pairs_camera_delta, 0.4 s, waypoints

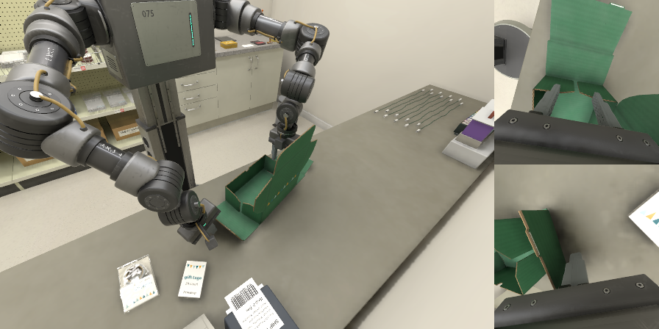R -107 198 676, 22 48 85, -60 76 -27, 0. L 133 -15 845, -2 77 64, 76 42 -49, 61. Camera 630, 4 -75 -66

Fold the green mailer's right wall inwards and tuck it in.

R: position x=+15 y=-6 z=+15 rotation rx=+1.2 ry=+1.1 rz=-0.8 | L: position x=-1 y=+9 z=+10 rotation rx=+0.2 ry=+0.1 rz=-0.3 grip=+1
